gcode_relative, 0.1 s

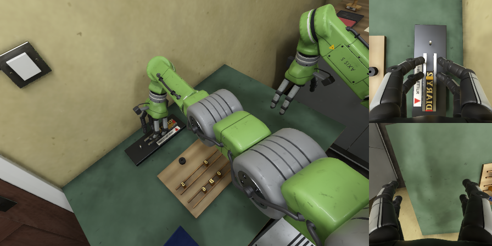R 421 -184 130, 0 0 -100, 0 100 0, 126, tips 18 -74 147, 18 74 147, -18 74 147, -18 -74 147. L 682 255 55, -4 45 -89, 100 10 1, 23, tips 18 20 147, 18 -19 147, -18 -22 146, -18 20 147. Base. Camera 170 338 703, 56 -25 -79, -57 -81 -16

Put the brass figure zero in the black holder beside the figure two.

T2 G91 G1 X-5.8 Y3.1 Z10.4
